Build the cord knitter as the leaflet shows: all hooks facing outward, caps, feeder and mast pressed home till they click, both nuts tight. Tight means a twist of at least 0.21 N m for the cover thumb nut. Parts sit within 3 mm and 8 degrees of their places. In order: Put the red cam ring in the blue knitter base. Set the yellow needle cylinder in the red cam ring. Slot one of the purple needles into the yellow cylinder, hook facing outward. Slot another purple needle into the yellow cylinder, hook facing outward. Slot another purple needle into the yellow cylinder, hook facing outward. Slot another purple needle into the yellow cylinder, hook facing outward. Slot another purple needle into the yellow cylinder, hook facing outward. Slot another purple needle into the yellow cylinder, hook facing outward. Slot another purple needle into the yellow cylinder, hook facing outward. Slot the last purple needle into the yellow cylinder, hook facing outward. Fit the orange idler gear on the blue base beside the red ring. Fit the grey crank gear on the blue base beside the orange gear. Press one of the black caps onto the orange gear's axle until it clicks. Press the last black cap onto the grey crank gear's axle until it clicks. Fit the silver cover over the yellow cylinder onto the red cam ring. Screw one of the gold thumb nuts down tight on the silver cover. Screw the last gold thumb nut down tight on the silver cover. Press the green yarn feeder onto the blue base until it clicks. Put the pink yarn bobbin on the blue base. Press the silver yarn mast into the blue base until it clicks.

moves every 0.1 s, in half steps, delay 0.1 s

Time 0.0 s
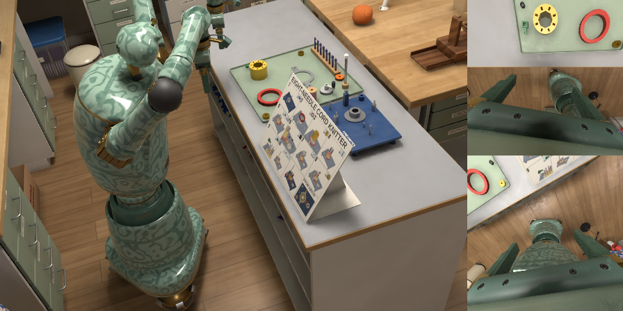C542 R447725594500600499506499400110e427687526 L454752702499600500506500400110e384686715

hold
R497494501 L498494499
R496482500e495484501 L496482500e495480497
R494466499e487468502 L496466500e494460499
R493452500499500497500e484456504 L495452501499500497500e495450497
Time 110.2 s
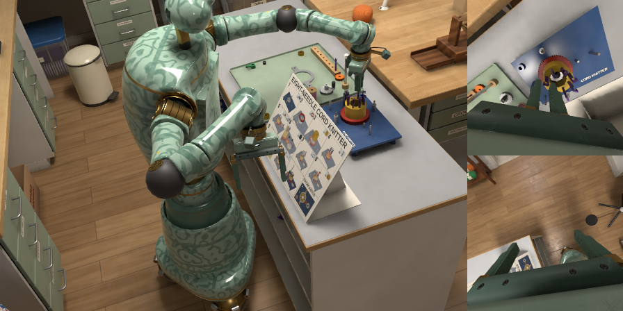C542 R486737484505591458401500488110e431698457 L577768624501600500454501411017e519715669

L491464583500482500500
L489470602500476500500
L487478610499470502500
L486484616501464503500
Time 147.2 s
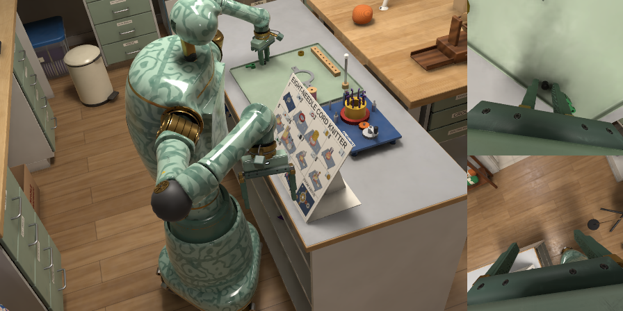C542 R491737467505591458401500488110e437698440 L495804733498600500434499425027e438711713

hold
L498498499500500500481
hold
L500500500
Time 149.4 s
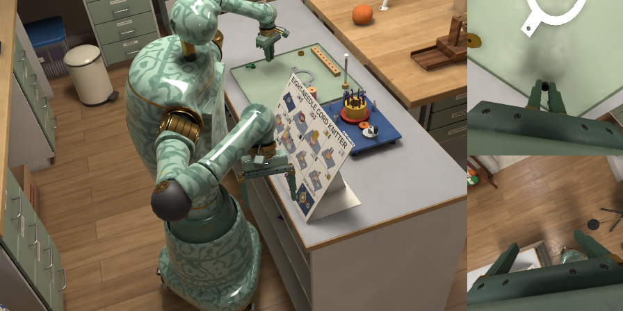C542 R491737466505590458401500488110e437698440 L504791718499600501430500429014e439709713

L559458402499514502500
L559460402499514502500
L558464404500516500500
L560464405500518500500
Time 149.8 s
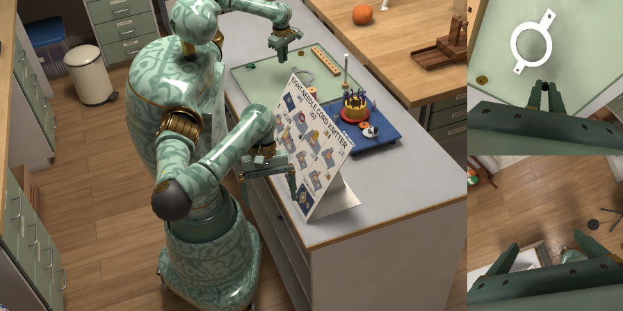C542 R491737466505590458401500488110e437698440 L518782697499600501422500437014e452711714

L562464402498518499500
L560468401498518499500
L559468402500520500500
L559470402500520500500e597520468
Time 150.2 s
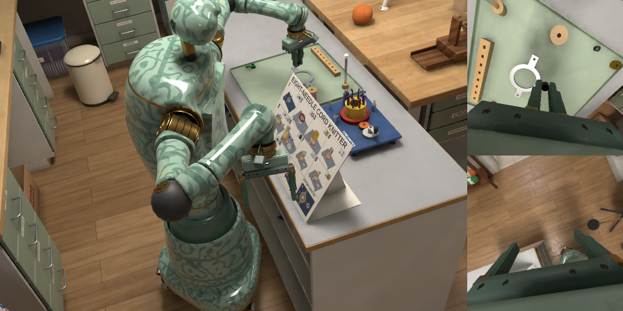C542 R491737466505590458401500488110e437698440 L531774675499600501414500449014e472717710

L562470402500518500500e601514457
L561472403500518500500e595508451
L560476401498518499500
L560476401498518499500
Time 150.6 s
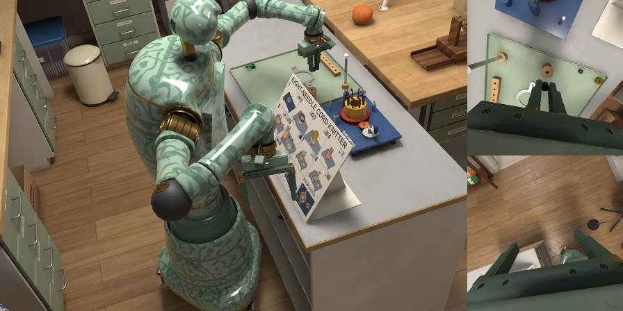C542 R491737466505590458401500488110e437698440 L545768653499600501407499462014e494720698

L561478399498518499500
L561482399498518499500
L564484398499516497500
L563490400499514497500
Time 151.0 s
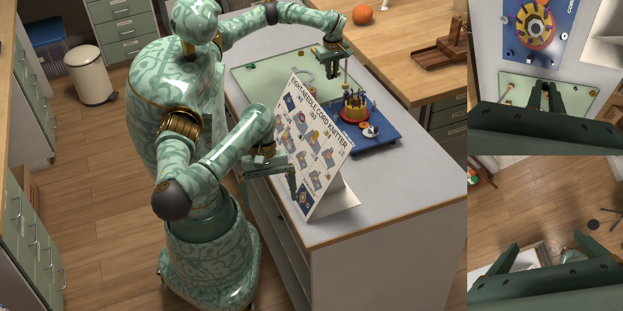C542 R491737466505590458401500488110e437698440 L558764630498600501403499475014e512719680

L563496400499514497500
L561506403499512497500
L557518406499510497500
L545534427499508497500
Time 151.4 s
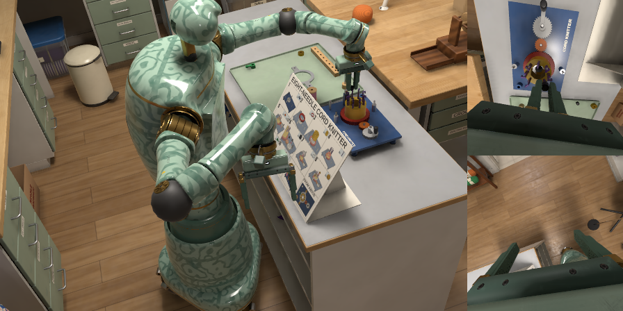C542 R491737466505590458401500488110e437698440 L572764608499600501401499485014e523719655

L534548450499506497500
L520564474
L507576492499502497500
L501574503
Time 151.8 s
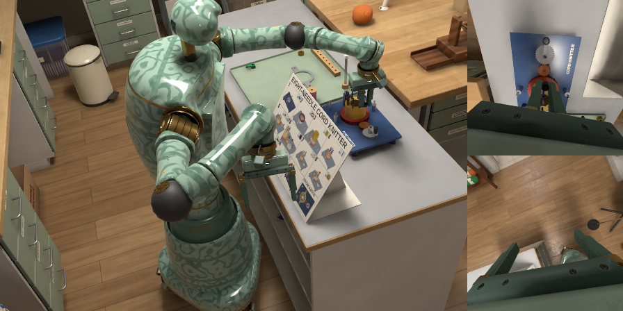C542 R491737466505591458401500488110e437698440 L578776598499600501401499489014e524727645

L500560504
L501544503
L499532502
L499516502
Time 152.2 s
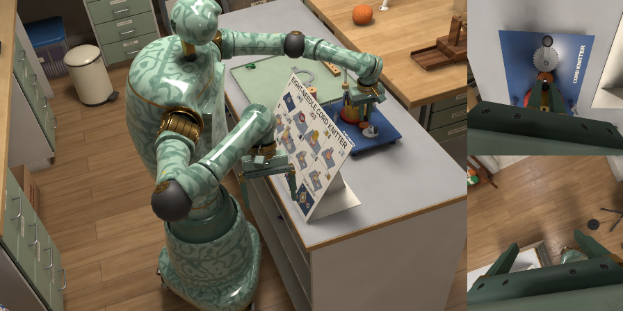C542 R491737466505591458401500488110e436698440 L578788598500600501401500489014e523733645

hold
hold
hold
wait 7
L498504499
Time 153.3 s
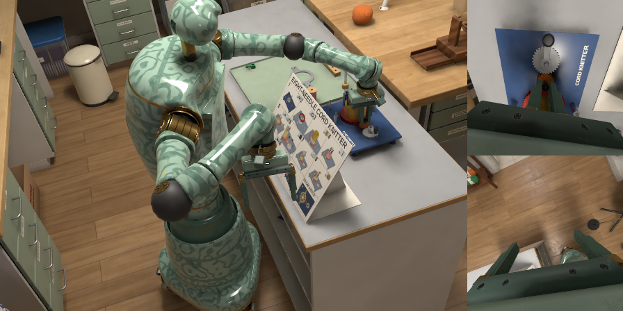C542 R491737466505591458401500488110e437698440 L578789598500600501401500489014e523733645

L498508499
L499510502
L499510502499498502500
hold
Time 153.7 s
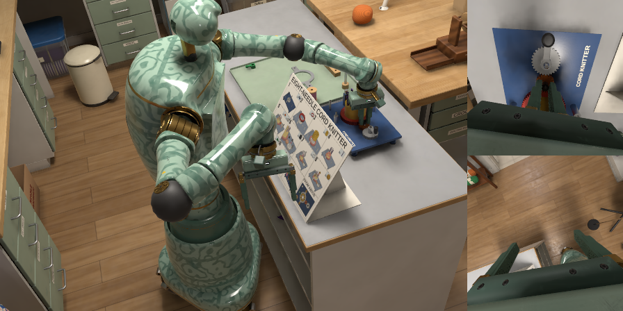C542 R491737466505591458401500488110e437698440 L578791598499600500401499489014e523734645

L500500500500500500500
hold
hold
L497506501
L497512501
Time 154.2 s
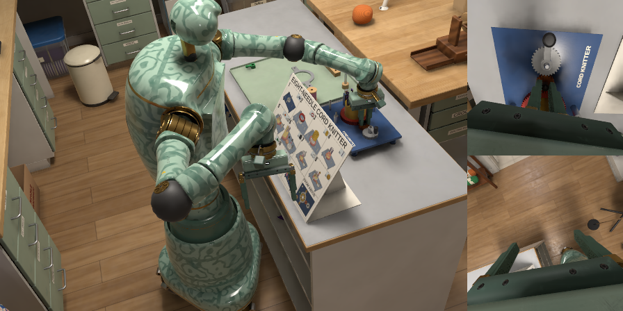C542 R491737466505591458401500488110e437698440 L578792598499600501401499489014e523734645

L500516500
L500520500
hold
hold
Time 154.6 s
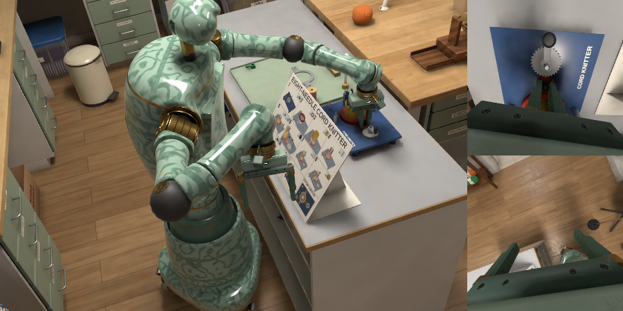C542 R491737466505591458401500488110e437698440 L578793598500600500401500489014e523735644

L499518502
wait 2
L499506502
L499496502
L499494502
hold
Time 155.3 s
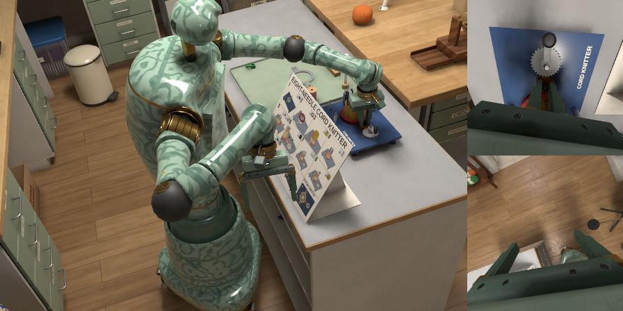C542 R491737466505591458401500488110e436698440 L578793598499600500401499489014e523735645

hold
hold
L500492500500500500510
hold
L497496501
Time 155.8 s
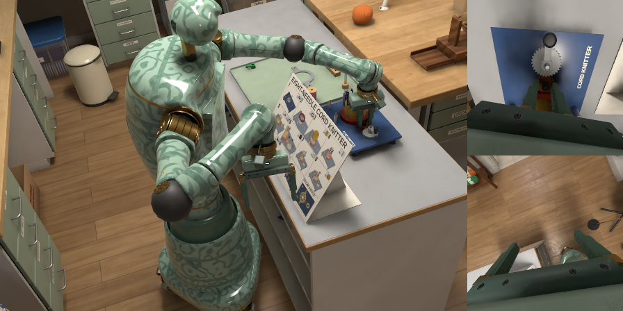C542 R491736466505591458401500488110e437698440 L578792598499600500401499489024e523734645

hold
hold
hold
hold
L498476499
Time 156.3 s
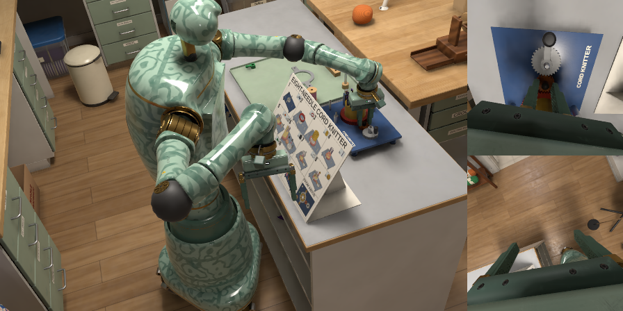C542 R491737466505591458401500488110e437698440 L578792598499600500401499489024e523734645

L498448499
L499422502
L499408506
L496400519502496501500
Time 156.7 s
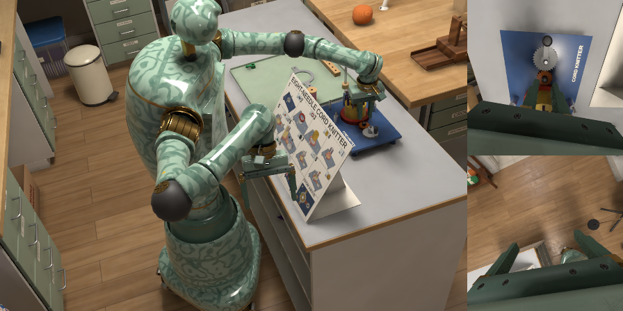C542 R491737466505591458401500488110e436698440 L578779598499600500401499489024e524726647

L488404532
L477426547500496500500
L468452560500494500500
L452482571500494500500
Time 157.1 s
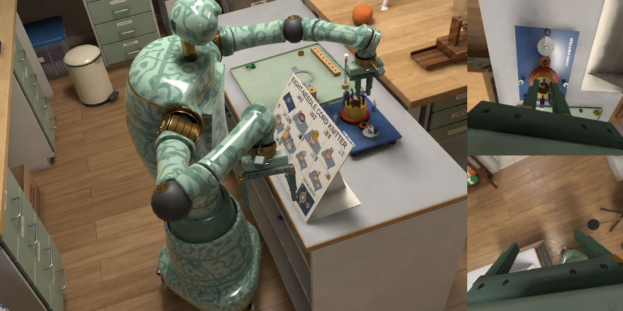C542 R491737466505591458401500488110e436698440 L575761607500600501401500485024e523718658

L434506577499494502500
L421528577501492503500
L412542572501492503500
L409548561501492503500
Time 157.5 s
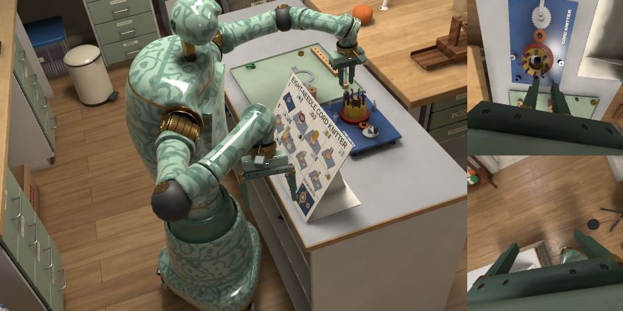C542 R491737466505591458401500488110e436698440 L560763623501600501402501480024e512720680

L409554553501492503500
L407558548501492503500
L406560543499492502500
L402564538499492502500
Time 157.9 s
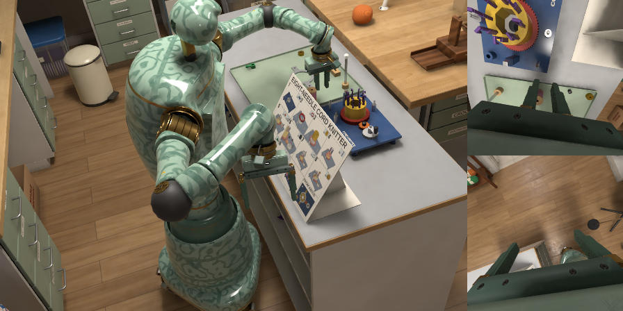C542 R491737466505591458401500488110e436698440 L540775634501600501403501474024e497724695

L404562534501492503500
L410562528
L419560520500496500500
L439550513
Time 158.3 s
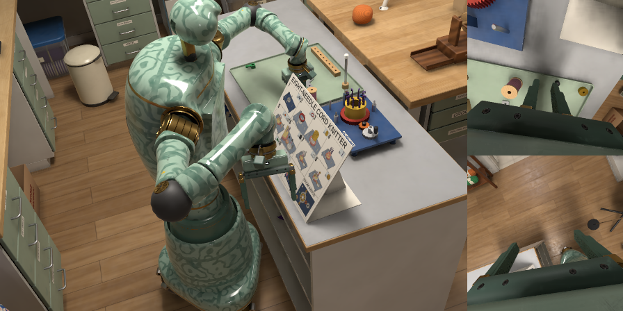C542 R491737466505591458401500488110e436698440 L520789641500600501405500470024e483727704

L463536508
L484520504
hold
hold
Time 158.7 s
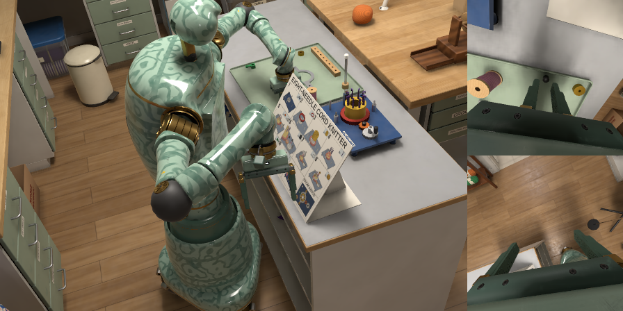C542 R491737466505591458401500488110e436698440 L513796643500600501405500469024e480727706

hold
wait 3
L497520501499498502500
L497540501501498503500
L497540501
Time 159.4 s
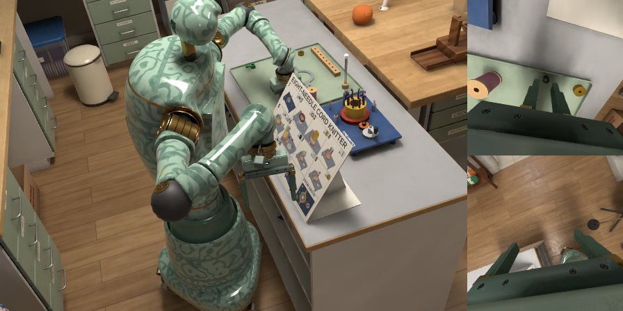C542 R491737466505591458401500488110e436698440 L513799643499600500405499468024e481729705

L498530499
L498516499
hold
hold
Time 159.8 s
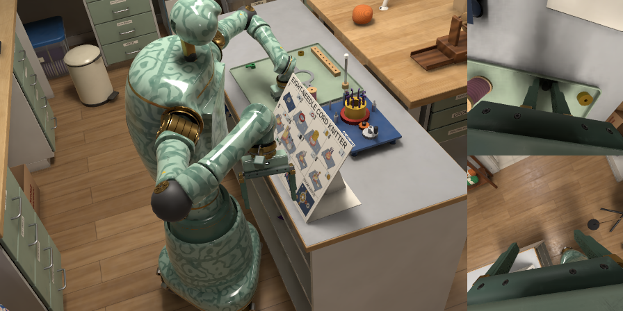C542 R491737466505591458401500488110e436698440 L513805643499600501405499468024e481731704

L500498500500500500484
hold
hold
hold
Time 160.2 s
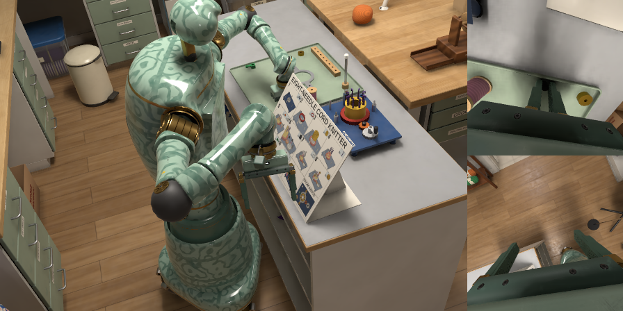C542 R491737466505591458401500488110e436698440 L513805643499600501405499468014e481731704

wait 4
L502474501
L509444501500498500500
L532424497500494500500
L554416494500490500500
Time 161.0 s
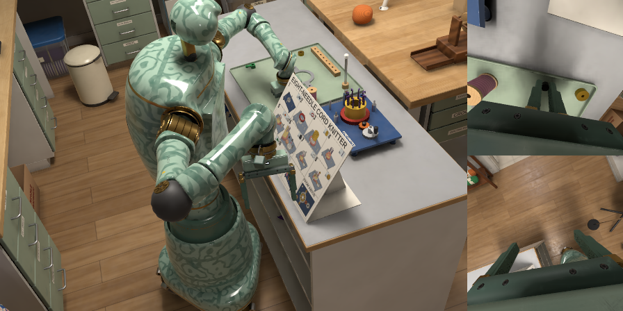C542 R491737466505591458401500488110e437698440 L514796643499600501406499467014e482727705

L576420489500488500500
L590428485500486500500
L600434479500484500500
L603442474500482500500
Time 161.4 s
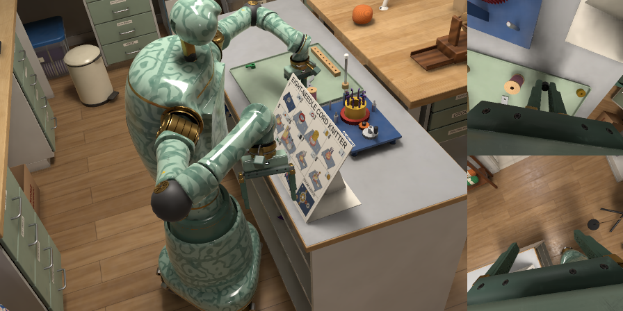C542 R491737466505590458401500488110e437698440 L532779640499600500410499457014e494725698

L600450470501482498500
L602454464501482498500
L604460456501480498500
L604464449499478497500
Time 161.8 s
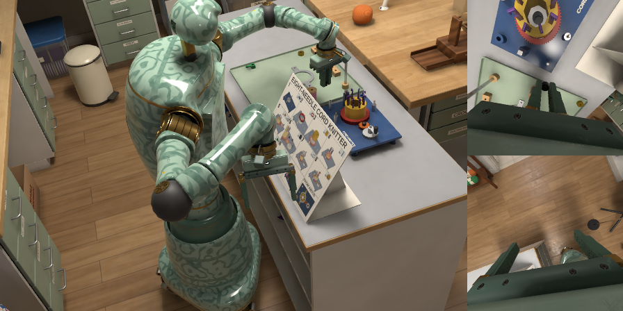C542 R491736467505590458401500488110e437698440 L555769632498600501416499445014e509721683

L598470439499480497500
L592476429500480496500
L579486416502480497500
L564498405502482497500
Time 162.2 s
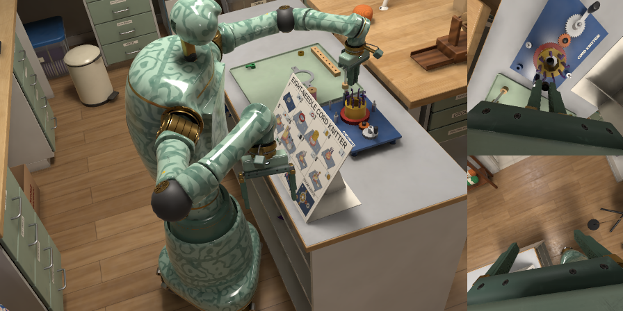C542 R491736467505590458401500488110e437698440 L576763618498600500426498433014e522717659

L542514400500484496500
L520532398499486497500
L501552410499488497500
L490566429501490498500
